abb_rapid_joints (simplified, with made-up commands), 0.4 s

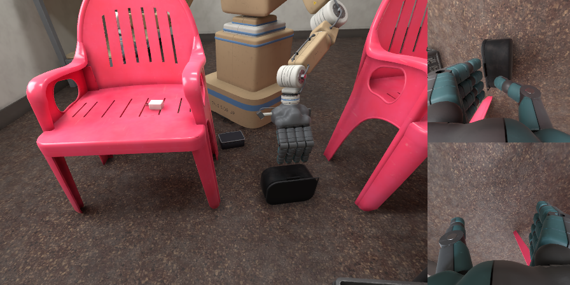R joints 50 15 69 14 -99 -81, 661 -242 322, 0 0 -100, 0 100 0, 156, tips 0 -96 181, 43 93 184, 14 93 184, -14 93 184, -43 93 184. L joints 13 43 73 32 -61 51, 470 603 204, 15 22 -96, -57 -78 -27, 26, tips 0 3 174, 43 -49 184, 14 -49 184, -14 -49 184, -43 -49 184. Torso joints 113. Camera 1092 953 743, -50 -63 -59, -76 65 -4
T_ROB_R: MoveAbsJ [50.3,14.9,68.8,14.3,-98.7,-80.9], v10, fine, tool0;
T_ROB_R: g_MoveTo 156.4;
T_ROB_R: Set_thumb [0.0,-95.8,180.6];
T_ROB_R: Set_index [42.7,92.9,183.7];
T_ROB_R: Set_middle [14.2,92.9,183.7];
T_ROB_R: Set_ring [-14.2,92.9,183.7];
T_ROB_R: Set_little [-42.7,92.9,183.7];
T_ROB_L: MoveAbsJ [13.4,43.4,73.1,32.2,-61.3,51.0], v10, fine, tool0;
T_ROB_L: g_MoveTo 26.2;
T_ROB_L: Set_thumb [0.0,3.4,174.4];
T_ROB_L: Set_index [42.7,-48.6,183.6];
T_ROB_L: Set_middle [14.2,-48.6,183.6];
T_ROB_L: Set_ring [-14.2,-48.6,183.6];
T_ROB_L: Set_little [-42.7,-48.6,183.6];
Set_torso [113.5];

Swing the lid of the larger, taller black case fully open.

T_ROB_L: MoveAbsJ [16.5,42.5,66.0,35.0,-60.4,47.2], v80, fine, tool0;
T_ROB_L: g_MoveTo 22.6;
T_ROB_L: Set_thumb [0.0,-0.1,173.7];
T_ROB_L: Set_index [42.7,-47.8,183.4];
T_ROB_L: Set_middle [14.2,-47.8,183.4];
T_ROB_L: Set_ring [-14.2,-47.8,183.4];
T_ROB_L: Set_little [-42.7,-47.8,183.4];
